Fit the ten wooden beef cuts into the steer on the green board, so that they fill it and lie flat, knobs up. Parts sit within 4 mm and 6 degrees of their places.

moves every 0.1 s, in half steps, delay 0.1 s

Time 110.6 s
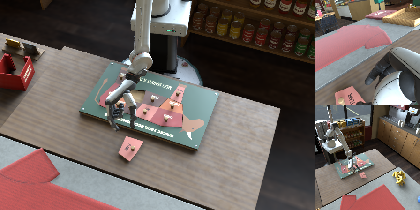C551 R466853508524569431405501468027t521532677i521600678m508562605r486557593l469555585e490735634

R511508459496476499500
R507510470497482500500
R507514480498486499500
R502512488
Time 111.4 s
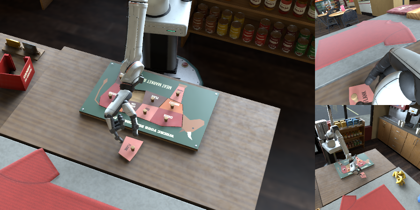C551 R469857499536568436413500451027t521532677i521600678m508562605r486557593l469555585e485742628

R509508486t500506500i500494500
R519516471
R521522466i500494500
R518522473t500505500i500493500
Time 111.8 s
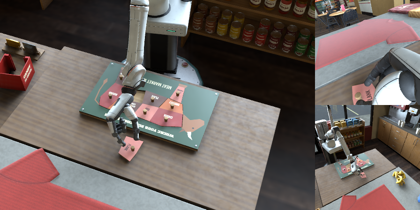C551 R472859495536568436413500451020t521537677i522596679m508562605r486557593l469555585e486745626

R511518483t500504500i500494500
R505512491t500504500i500493500
R503506497t500504500i500493500
Rt500505500i500493500
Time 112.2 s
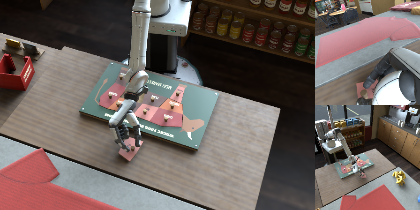C551 R474864491536568436413500451012t521542677i522588679m508562605r486557593l469555585e487750622

Rt500505500i501493500
Rt500505500i501493500
Rt500505500
R499498502t500505498i501493497m500500499l501500499
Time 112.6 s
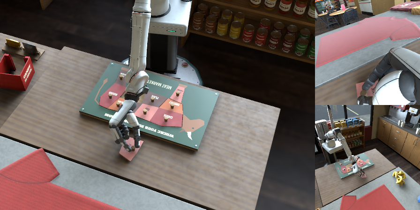C551 R474864491536568436413500451004t522546677i523582680m508562605r486557593l469555585e487750622

Rt501511496i502488495m501500496r500500496l501501496
Rt501516495i502484494m501500495
R499494502i502485495m500500495r500500496l501501496
R500474503m500500495r500500496l501501496
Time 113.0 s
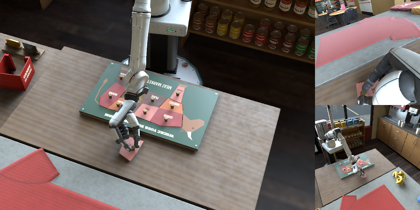C551 R474864491536568436413500451003t522547676i523580678m509562601r486557590l470556581e487750622

R499452504m500500496r500500496
R500442513499506502500m500500496r500501496l500501497
R499444526500514500500m500500496r500501496l500501497
R502456535500518500500
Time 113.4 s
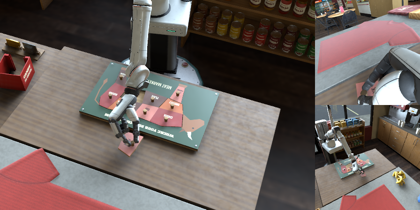C551 R474854492534567434411500454003t521547677i523580678m509562596r486558585l470557577e488745625

R502468541500522500500m500500496r499501496l500501497
R504484548502526501500m500500496l500501497
R504490554502530501500
R504496561502534501500m500501497r500502498
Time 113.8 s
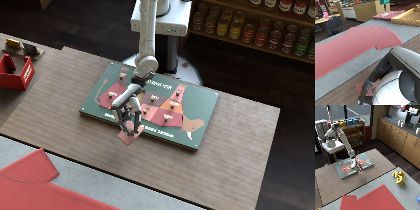C551 R474848501522567429404500470003t521547677i523580678m509562592r486559581l469559573e493737632

R503500565502536501500
R503502565502536501500
R503502565502536501500
R504502566502538501500
